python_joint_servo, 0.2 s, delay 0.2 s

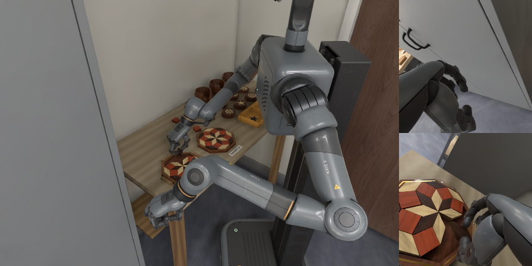R joints 8 50 -51 122 19 -51 28, 445 -103 45, 0 0 -100, 80 60 0, 8, tips 17 28 108, 25 62 109, 6 45 63, -14 43 56. L joints -21 53 0 135 26 -70 42, 446 364 172, 0 1 -100, -98 -18 -1, 13, tips 17 -26 108, 26 -67 109, 6 -44 74, -13 -40 67. Torso joints 752. Base. Camera 331 872 868, 2 -80 -59, -100 -1 -1
right.servo_j([0.146, 0.872, -0.888, 2.123, 0.337, -0.887, 0.495])
right.gripper.move(0.008)
right.move_thumb(0.017, 0.028, 0.108)
right.move_index(0.025, 0.062, 0.109)
right.move_middle(0.006, 0.045, 0.063)
right.move_ring(-0.014, 0.043, 0.056)
left.servo_j([-0.366, 0.932, 0.003, 2.357, 0.456, -1.221, 0.730])
left.gripper.move(0.013)
left.move_thumb(0.017, -0.026, 0.108)
left.move_index(0.026, -0.067, 0.109)
left.move_middle(0.006, -0.044, 0.074)
left.move_ring(-0.013, -0.040, 0.067)
torso.move(0.752)
base.move(0.000, 0.000, 0.000)

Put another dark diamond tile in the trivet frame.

right.servo_j([0.206, 0.804, -0.945, 2.070, 0.345, -0.890, 0.451])
right.gripper.move(0.000)
right.move_thumb(0.018, 0.036, 0.105)
right.move_index(0.024, 0.054, 0.105)
right.move_ring(-0.013, 0.043, 0.056)
left.move_index(0.025, -0.067, 0.109)
left.move_middle(0.006, -0.044, 0.075)
